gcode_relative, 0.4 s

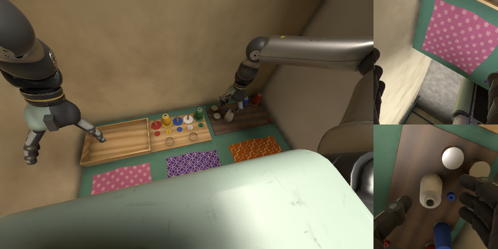R 487 -334 943, 0 1 -100, 91 42 1, 57, tips 0 -39 145, 23 36 147, 0 37 146, -23 37 146. L 314 288 1148, -31 29 -91, 25 -89 -37, 126, tips 0 76 145, 23 -74 147, 0 -74 147, -23 -74 147. Base. Head -12 60. Camera 117 -14 1490, 49 -10 -87, -21 -98 0

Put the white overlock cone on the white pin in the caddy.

T1 G91 G1 X0.2 Y-30.0 Z-10.3 A-0.1 B-0.3 C-4.2 S57.9
